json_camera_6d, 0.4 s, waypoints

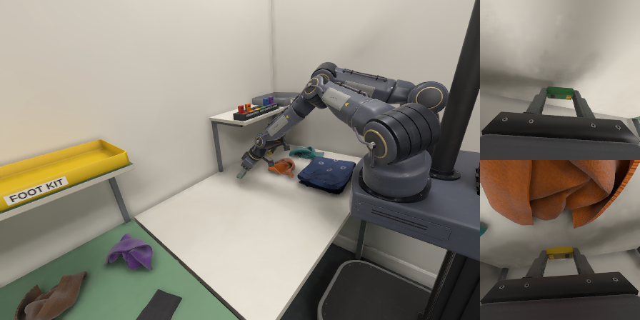R 168 -43 1288, -26 59 77, -81 31 -51, 51. L 13 67 1112, -43 69 58, -44 40 -80, 51. Base. Camera 563, -9 -91 -41
{"right": {"position": [0.168, -0.043, 1.288], "rotation": [0.535, 0.748, -0.393, -0.805, 0.311, -0.505], "gripper": 0.051}, "left": {"position": [0.013, 0.067, 1.112], "rotation": [0.786, 0.605, -0.128, -0.442, 0.404, -0.801], "gripper": 0.051}, "base": [0.000, 0.000, 0.000]}

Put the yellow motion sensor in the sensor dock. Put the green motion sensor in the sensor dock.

{"right": {"position": [0.290, -0.093, 1.279], "rotation": [0.535, 0.746, -0.396, -0.806, 0.311, -0.504], "gripper": 0.041}, "left": {"position": [0.005, 0.111, 0.990], "rotation": [0.829, 0.558, -0.032, -0.314, 0.416, -0.854], "gripper": 0.041}, "base": [0.000, 0.000, 0.000]}
